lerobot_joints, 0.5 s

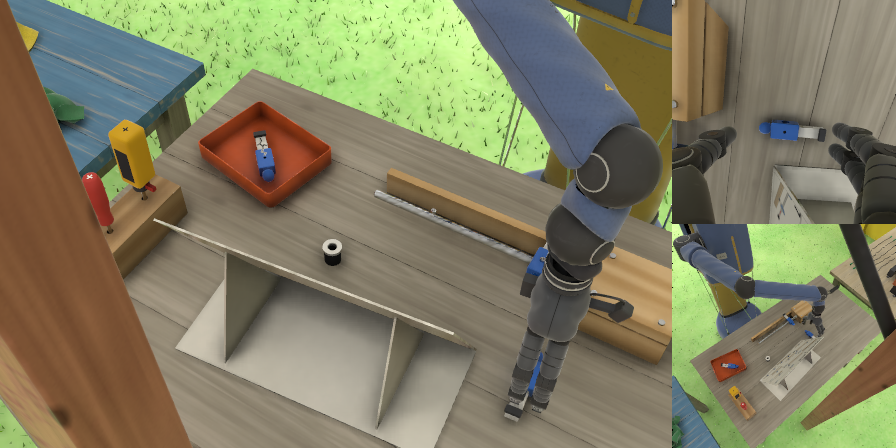R joints 99 -12 -109 59 -76 18 147, 834 280 81, 0 0 -100, 96 26 0, 124, tips 0 -74 176, 15 73 178, -15 72 178. Torso joints 680. Camera 1431 461 1043, -47 -44 -76, -65 76 -4
{"j1.pos": 99.2, "j2.pos": -11.7, "j3.pos": -108.7, "j4.pos": 59.4, "j5.pos": -76.3, "j6.pos": 17.8, "j7.pos": 146.6, "grip.pos": 81, "thumb_x.pos": 0.0, "thumb_y.pos": -73.8, "thumb_z.pos": 176.4, "index_x.pos": 15.2, "index_y.pos": 72.6, "index_z.pos": 177.8, "middle_x.pos": -15.2, "middle_y.pos": 72.3, "middle_z.pos": 178.0, "t1.pos": 679.6}

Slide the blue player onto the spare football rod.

{"j1.pos": 99.4, "j2.pos": -12.1, "j3.pos": -111.0, "j4.pos": 59.1, "j5.pos": -74.7, "j6.pos": 19.1, "j7.pos": 147.4, "grip.pos": 90, "thumb_x.pos": 0.0, "thumb_y.pos": -80.8, "thumb_z.pos": 176.4, "index_x.pos": 15.2, "index_y.pos": 79.6, "index_z.pos": 177.8, "middle_x.pos": -15.2, "middle_y.pos": 79.3, "middle_z.pos": 178.0, "t1.pos": 680.0}
